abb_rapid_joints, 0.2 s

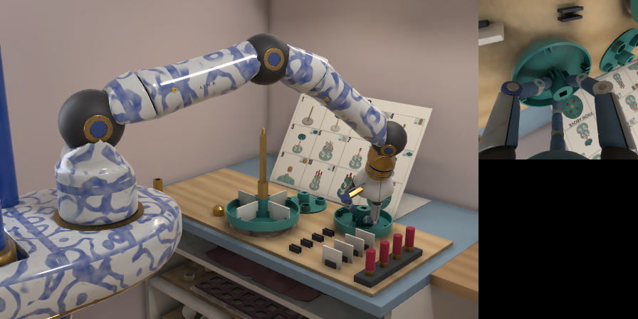R joints 13 69 -9 61 49 53 -107, 696 -75 54, 26 43 -87, 44 75 50, 29, tips 0 -20 144, 21 10 145, -21 9 145. Torso joints 582. Camera -367 -973 626, 58 76 -31, 79 -61 0
MoveAbsJ [13.3,69.0,-8.7,61.0,49.0,52.9,-107.2], vmax, fine, tool0;
g_MoveTo 28.5;
Set_thumb [0.0,-20.5,144.3];
Set_index [21.3,10.4,145.2];
Set_middle [-20.6,9.4,145.3];
Set_torso [582.3];

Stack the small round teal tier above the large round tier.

MoveAbsJ [11.3,63.2,-10.6,67.2,50.5,53.1,-107.4], vmax, fine, tool0;
g_MoveTo 13.8;
Set_thumb [0.0,-3.9,136.2];
Set_index [-5.0,-2.3,129.9];
Set_middle [5.8,-2.9,129.9];
